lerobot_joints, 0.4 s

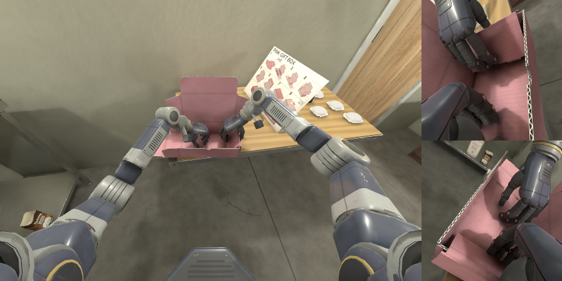R joints 21 72 -73 46 93 -77 -68, 599 -105 814, 0 -12 -99, 4 99 -12, 47, tips 15 17 124, 21 77 125, 4 82 125, -12 77 122, -27 78 109. L joints 16 49 -44 63 56 -71 -39, 593 46 789, 1 -1 -100, -48 88 -1, 21, tips 16 -30 124, 21 -64 125, 4 -67 125, -12 -67 122, -27 -69 109. Torso joints 506. Base. Head 0 49. Camera 110 0 1365, 66 0 -75, 0 -100 0
{"right_j1.pos": 20.6, "right_j2.pos": 71.9, "right_j3.pos": -72.5, "right_j4.pos": 46.3, "right_j5.pos": 92.9, "right_j6.pos": -76.9, "right_j7.pos": -68.3, "right_grip.pos": 49, "right_thumb_x.pos": 15.1, "right_thumb_y.pos": 17.4, "right_thumb_z.pos": 124.1, "right_index_x.pos": 20.8, "right_index_y.pos": 76.9, "right_index_z.pos": 125.0, "right_middle_x.pos": 4.0, "right_middle_y.pos": 81.8, "right_middle_z.pos": 125.1, "right_ring_x.pos": -12.3, "right_ring_y.pos": 76.7, "right_ring_z.pos": 121.9, "right_little_x.pos": -27.4, "right_little_y.pos": 78.3, "right_little_z.pos": 109.3, "left_j1.pos": 15.7, "left_j2.pos": 49.4, "left_j3.pos": -44.4, "left_j4.pos": 63.5, "left_j5.pos": 55.6, "left_j6.pos": -71.0, "left_j7.pos": -38.8, "left_grip.pos": 22, "left_thumb_x.pos": 15.6, "left_thumb_y.pos": -29.7, "left_thumb_z.pos": 123.6, "left_index_x.pos": 20.9, "left_index_y.pos": -64.1, "left_index_z.pos": 125.1, "left_middle_x.pos": 4.5, "left_middle_y.pos": -67.3, "left_middle_z.pos": 125.3, "left_ring_x.pos": -12.1, "left_ring_y.pos": -67.4, "left_ring_z.pos": 121.7, "left_little_x.pos": -27.2, "left_little_y.pos": -69.3, "left_little_z.pos": 108.9, "t1.pos": 506.2, "forward.pos": 0.0, "left.pos": 0.0, "turn_left.pos": 0.0, "pan.pos": 0.0, "tilt.pos": 48.8}

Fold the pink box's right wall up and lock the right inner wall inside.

{"right_j1.pos": 18.7, "right_j2.pos": 72.1, "right_j3.pos": -74.0, "right_j4.pos": 44.1, "right_j5.pos": 90.8, "right_j6.pos": -76.9, "right_j7.pos": -67.8, "right_grip.pos": 36, "right_thumb_x.pos": 15.0, "right_thumb_y.pos": 23.0, "right_thumb_z.pos": 124.1, "right_index_x.pos": 20.8, "right_index_y.pos": 70.2, "right_index_z.pos": 125.0, "right_middle_x.pos": 4.0, "right_middle_y.pos": 75.4, "right_middle_z.pos": 125.1, "right_ring_x.pos": -12.3, "right_ring_y.pos": 71.3, "right_ring_z.pos": 121.9, "right_little_x.pos": -27.4, "right_little_y.pos": 73.2, "right_little_z.pos": 109.3, "left_j1.pos": 15.6, "left_j2.pos": 49.0, "left_j3.pos": -44.8, "left_j4.pos": 62.6, "left_j5.pos": 55.2, "left_j6.pos": -70.6, "left_j7.pos": -39.2, "left_grip.pos": 38, "left_thumb_x.pos": 13.6, "left_thumb_y.pos": -19.4, "left_thumb_z.pos": 125.4, "left_index_x.pos": 21.9, "left_index_y.pos": -73.1, "left_index_z.pos": 127.1, "left_middle_x.pos": 3.6, "left_middle_y.pos": -68.9, "left_middle_z.pos": 126.1, "left_ring_x.pos": -12.2, "left_ring_y.pos": -67.4, "left_ring_z.pos": 121.7, "left_little_x.pos": -28.0, "left_little_y.pos": -69.0, "left_little_z.pos": 108.9, "t1.pos": 505.4, "forward.pos": -0.1, "left.pos": 0.1, "turn_left.pos": 0.0, "pan.pos": 0.0, "tilt.pos": 48.8}
